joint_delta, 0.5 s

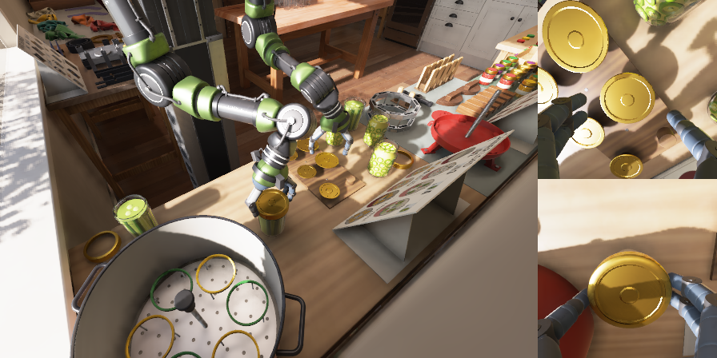R joints -27 10 82 -36 -110 -66, 472 -89 119, 1 0 -100, 6 100 0, 83, tips 0 -48 144, 12 52 146, -12 52 147. L joints -8 -18 103 -34 -62 -120, 391 232 78, 0 0 -100, 75 67 0, 95, tips 0 57 145, 12 -56 147, -12 -55 147. Torso joints 792. Base. Camera 787 -332 641, -54 41 -73, 62 79 -2

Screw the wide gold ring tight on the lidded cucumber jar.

R495492518485519449515t500489500i500507500m500508500 L500499502500500500501t500500500i500499500m500500500 B500500500
